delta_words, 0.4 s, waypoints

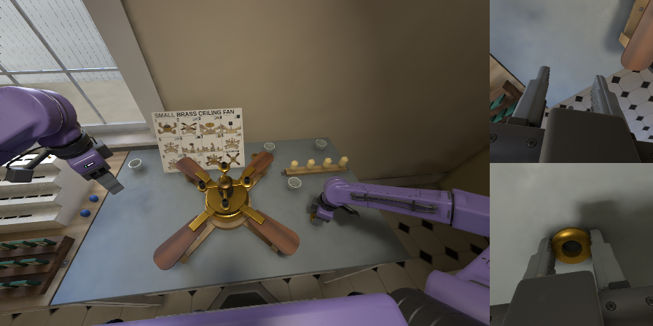R 298 658 284, 0 100 0, 41 0 91, 42. L -358 361 253, 0 100 0, 77 0 -64, 49. Base. Camera 671, 0 75 67, 100 0 0

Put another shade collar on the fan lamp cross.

R left 15 up 29 near 1 tipaway 0 close 10 L right 0 B500500500
